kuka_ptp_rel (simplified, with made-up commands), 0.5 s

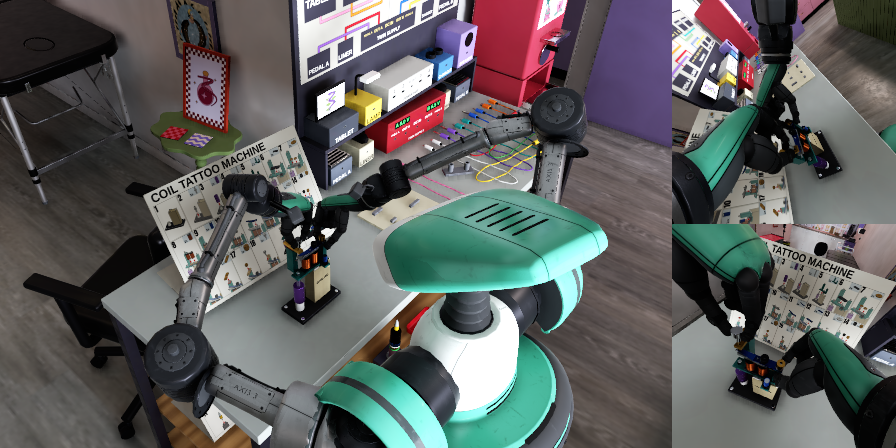R joints -15 130 16 129 86 -19 76, 465 -150 1061, 2 43 -90, 100 4 4, 3, tips 15 34 124, 16 59 125, 6 45 63, -10 43 56, -22 42 51. L joints 97 24 -75 88 106 -70 -22, 464 -74 1116, -1 -4 -100, -6 100 -4, 4, tips 16 -34 124, 16 -59 125, 7 -45 63, -10 -42 56, -22 -42 51. Torso joints 278. Base. Camera -223 566 1950, 51 -56 -65, -74 -67 0

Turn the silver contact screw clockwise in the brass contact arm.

R: GRIP(0.0)
R: SET_thumb({thumb_x -1.7, thumb_y -0.1, thumb_z -0.7})
L: PTP_REL {A1 0.32, A2 -0.24, A3 0.30, A4 -0.44, A5 0.21, A6 -0.46, A7 -0.01}
L: GRIP(0.0)
